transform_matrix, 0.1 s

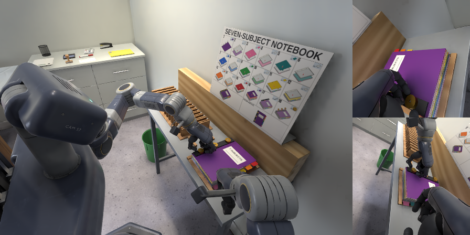R 368 -147 115, 0 0 -100, 46 89 0, 19, tips 17 24 106, 17 70 108, 6 44 74, -10 41 66, -21 39 60. L 454 76 44, 0 1 -100, -72 69 0, 18, tips 17 -24 106, 17 -70 108, 6 -43 73, -10 -40 63, -21 -39 58. Base. Camera 133 -320 594, 37 71 -60, 88 -47 -1
right matrix: -0.888 0.460 0.003 0.368 0.460 0.888 -0.003 -0.147 -0.004 -0.002 -1.000 0.115; gripper: 0.019; thumb: 0.017 0.024 0.106; index: 0.017 0.070 0.108; middle: 0.006 0.044 0.074; ring: -0.010 0.041 0.066; little: -0.021 0.039 0.060
left matrix: -0.695 -0.719 0.002 0.454 -0.719 0.695 0.008 0.076 -0.008 0.004 -1.000 0.044; gripper: 0.018; thumb: 0.017 -0.024 0.106; index: 0.017 -0.070 0.108; middle: 0.006 -0.043 0.073; ring: -0.010 -0.040 0.063; little: -0.021 -0.039 0.058
base: 0.000 0.000 0.000

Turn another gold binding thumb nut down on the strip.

right gripper: 0.018; index: 0.017 0.071 0.108
left matrix: -0.346 -0.938 -0.002 0.453 -0.938 0.346 -0.001 0.076 0.002 0.002 -1.000 0.043; index: 0.017 -0.071 0.107; middle: 0.006 -0.044 0.074; ring: -0.010 -0.040 0.065; little: -0.021 -0.039 0.059
